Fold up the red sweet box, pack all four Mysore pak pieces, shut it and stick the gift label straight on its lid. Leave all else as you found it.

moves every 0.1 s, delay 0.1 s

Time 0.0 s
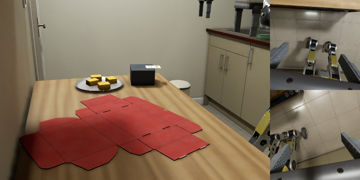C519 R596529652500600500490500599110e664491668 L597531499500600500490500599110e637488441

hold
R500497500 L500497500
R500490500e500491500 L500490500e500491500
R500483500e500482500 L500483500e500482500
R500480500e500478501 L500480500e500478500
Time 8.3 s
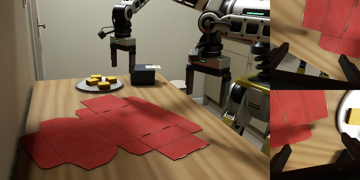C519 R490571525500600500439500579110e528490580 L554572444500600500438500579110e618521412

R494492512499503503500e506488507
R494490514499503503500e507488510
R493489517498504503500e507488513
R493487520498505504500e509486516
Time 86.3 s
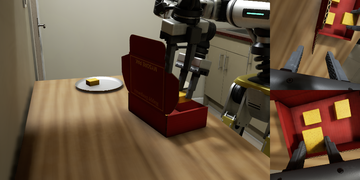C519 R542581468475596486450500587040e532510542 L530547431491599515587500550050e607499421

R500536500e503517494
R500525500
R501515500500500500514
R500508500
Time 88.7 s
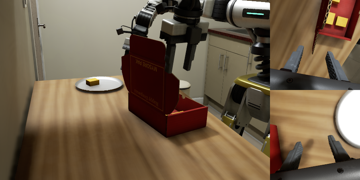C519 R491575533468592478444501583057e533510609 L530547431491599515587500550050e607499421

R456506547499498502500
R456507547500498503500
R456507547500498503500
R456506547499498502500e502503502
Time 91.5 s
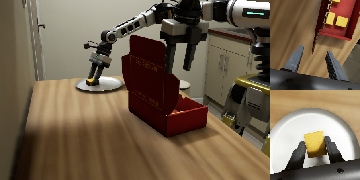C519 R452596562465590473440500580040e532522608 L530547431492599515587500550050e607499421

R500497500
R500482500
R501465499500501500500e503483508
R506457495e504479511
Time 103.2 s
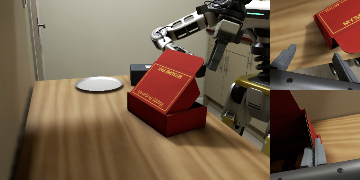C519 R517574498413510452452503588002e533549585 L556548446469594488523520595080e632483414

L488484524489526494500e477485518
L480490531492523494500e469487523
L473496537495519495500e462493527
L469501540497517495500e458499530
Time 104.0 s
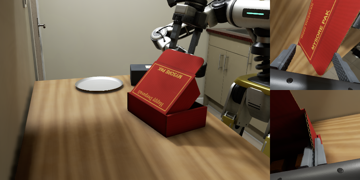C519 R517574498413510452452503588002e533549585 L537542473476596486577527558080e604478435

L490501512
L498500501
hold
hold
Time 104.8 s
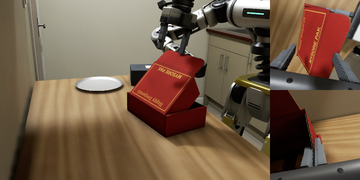C519 R517574498413510452452502588002e533549585 L532545481480597489584523549081e597481441

L504527502504500493500
L502527500504499492500e492516501
L498527498504499492500e491518502
L495526497504500492500e491519503
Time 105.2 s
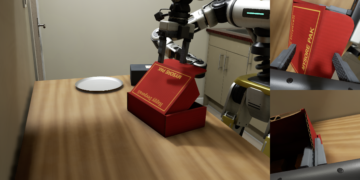C519 R517575498413510452452503588002e533549585 L533555481491599495586511551080e594488440

L493522496503500495500
L492517495502500497500
L497505498
R500500500500500500523 L504492502
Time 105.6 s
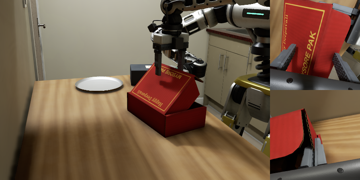C519 R517575498413510453452503588002e533549585 L531563480500600500586500551081e590495442

L506488503
hold
hold
hold
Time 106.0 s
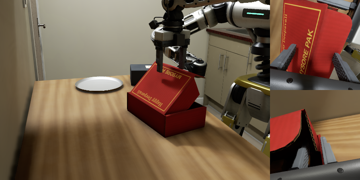C519 R517574498413510452452503588025e533549585 L532560481500600500586500551080e591493441

R511499508500499500500
R525497518501498499500
R519498525505492493500e501485533
R499500527511483484500e500454559
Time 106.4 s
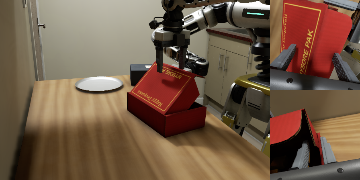C519 R522574501413511451451502587025e533550588 L532560481500600500586500551080e591493441

R486501524516477479500
R483502521517475479509
R486502513517473485500
R489501505518472492518
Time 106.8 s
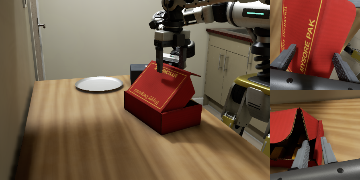C519 R519574511438542434427501569026e536528613 L532560481500600500586500551080e591493441

R493500497516472497500
R495499493514474499500e492461488 Le500500500
R497500493513476499508e487451475
R497500494511481500500
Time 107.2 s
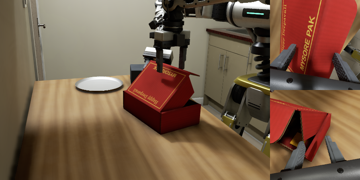C519 R516575511470562428406495535044e537513617 L532560481500600500586500551080e591493441

R496500497508487500500e493457472
R496501499507490500500e496470477
R496500498506491500500e497483482
R498500497506491500500e497491487
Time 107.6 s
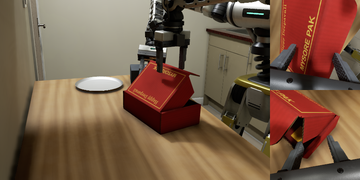C519 R515575509485572432401491512052e534495605 L532560481500600500586500551080e591493441

R498500496506490500500
R498500495507488500509
R497502494511480499500
R495502492516472499509
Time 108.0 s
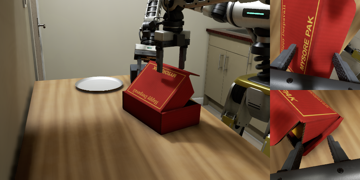C519 R514575508495578437400491496061e532496602 L532560481500600500586500551080e591493441

R495501490518467499500
R496501490517470499500
R498501494510482499500
R499500498504493500500
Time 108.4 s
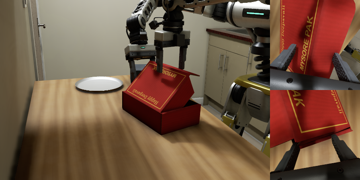C519 R512575504518590461411498454071e526501588 L532560481500600500586500551080e591493441

R500500501
hold
R498501501
R489504503500497500500
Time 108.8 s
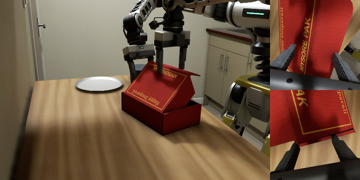C519 R511575503521591465414500449070e526501585 L532560481500600500586500551080e591493441

R482509504500494500500
R488513501500495500500
R498516497
R502519496
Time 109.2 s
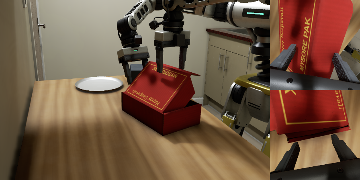C519 R507579504523591467417500444070e525505583 L532560481500600500586500551080e591493441

R502520497 L498503501500499500500
R501512499 L490511506500496500500
L483520510500493500500
L482521506
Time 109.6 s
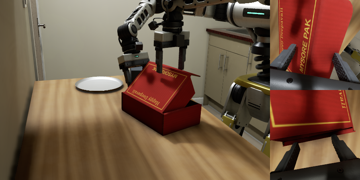C519 R507583503523591466417500444070e525508582 L531561482500600500585500553081e590494443

L486517499
R500509501501500500500 L490515495
L492516495
L494519496498499503500
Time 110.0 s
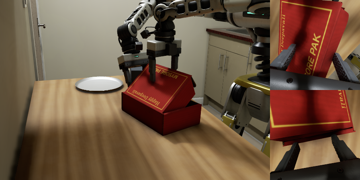C519 R507583503523591466417500443070e525508582 L526569483501600500583499556081e586500446

L497520498497499506500e500500499
L499518499496500506500
L500517499496500505500
L500517500497500504500
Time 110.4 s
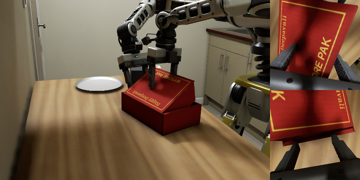C519 R507583503523591465417500444070e525509582 L526574483494600496582507557081e586500446

L501515500499500503500
L501510500500500501500
hold
L499505499
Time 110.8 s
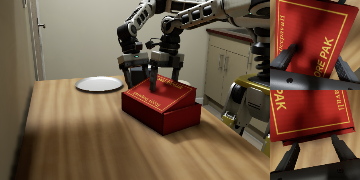C519 R507583503523591465417500444070e525508582 L526578483488599492582514556082e586500446

hold
L500505500501500498516
L505507503500500499500
L509509506
L508510505502501497500
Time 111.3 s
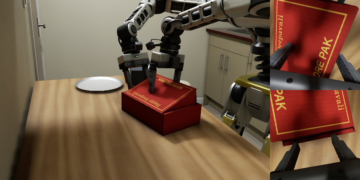C519 R507583503524591465418500443070e525508582 L527579483488599492581515556098e586500446

R500506501 L505512504504501494500
R497493504 L503514502505500493500
R495478508e503484507 L502512502504500494500
R493465508 L501507501
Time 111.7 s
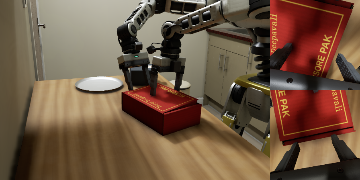C519 R507583504524591466418500443070e525508583 L529583485493600495582509556098e586503446

R494467508
R496481505
hold
hold
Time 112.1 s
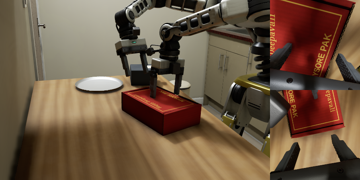C519 R505571507523591466417500444070e526502586 L529584485494600496582507557098e586504446

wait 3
R499501500
hold
hold
R499500500499500502500 L501500501
R499495502494502512500 L501482499503497500500
R500489506488503522489 L501461494505493502495e512478485
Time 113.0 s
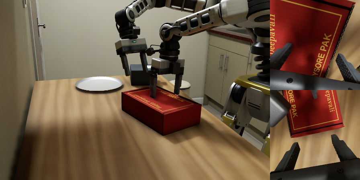C519 R504571506520592465417497444070e526502586 L529583485495600497582506557098e586504446

R505488511485503528500 L502458480506492504500e520475475
R506492514485503528482e520500550 L504471466506492504494
R506497514487502525500e519509545 L503486460506493503500
R506499514488502522500e517519537 L502494462504494503500
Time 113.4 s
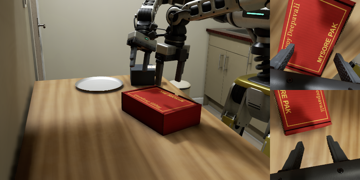C519 R506566512484583446424454453051e532499605 L530569475489599504574506567087e593496436

R507499514489502521490e518528537 L503499464503494502494
R506500514489502521500e519535533 L502499464503495502500
R504499514489502521500e521535530 L502499464503495502500
R503499513489502520491 L502499465503495503494
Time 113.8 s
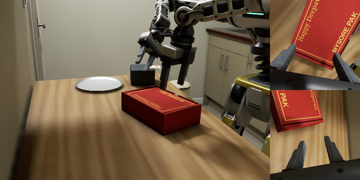C519 R508566518459564434441427465041e540510621 L531568459485599508569505572081e602497426

R503498513490502519500 L503499467503495502500
R504498512490502519500 L502499469503496502500
R504498510492502516500e514514511 L502499466503495502495e516502487
R502498505495501509500 L503498459503494503500
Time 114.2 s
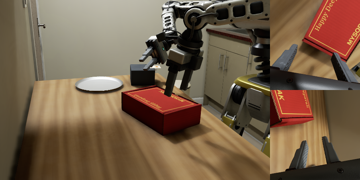C519 R510566523443540428463410479032e548519630 L532567445481597511563503577070e610500419

R500500502 L503498453504493504494
L503499450504493504500
L504499450504493503495
L504498451504493503500e515508491
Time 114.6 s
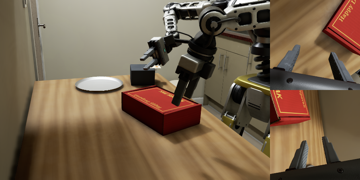C519 R510565524441535427467407482032e550521631 L534567425475596515555502583059e618502413

L503498458504494503460e510505494
L501499476502497502460
L500500493500499501470
hold
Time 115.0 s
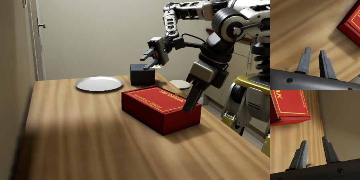C519 R510565524441535427467407482032e550521631 L535566411470594517550500587005e623505410

L500500501
hold
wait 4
R501499500
hold
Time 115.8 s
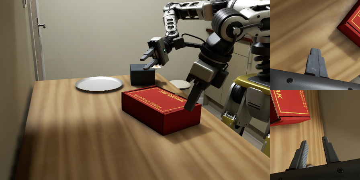C519 R510565524441535427467407482032e550521631 L535566411470594517549500587000e623505410

hold
hold
B499500498
B495500488
B489500473
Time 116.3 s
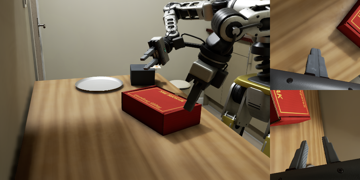C519 R511565525441535428467407482032e550521631 L535566412470594517550500587000e623505410

B483501457
R500499502 L500499502 B479501445
B475501435
R500500501 L499500501 B473502430
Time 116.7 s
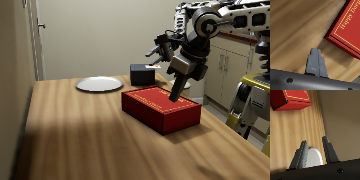C519 R517565545431535436465407487032e568521643 L526566430473594521561500579000e615505415

B472502428
R501500500 B473502431
B476501437
B480501446
